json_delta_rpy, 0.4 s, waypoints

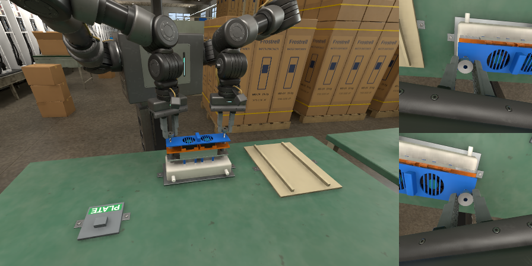R 410 -104 176, 0 0 -100, 12 -99 0, 25. L 466 76 176, 0 0 -100, -44 -90 0, 25. Base. Camera 920 -281 472, -76 43 -48, 48 88 2

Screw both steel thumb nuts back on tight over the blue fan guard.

{"right": {"position": {"x": -0.8, "y": 0.4, "z": -4.9}, "rotation": {"roll": 0.0, "pitch": -0.1, "yaw": -0.1}, "grip": 0.00}, "left": {"position": {"x": -0.8, "y": 0.1, "z": -6.2}, "grip": 0.00}, "base": {"forward": 0.1, "left": 0.0, "turn_left": 0.0}}
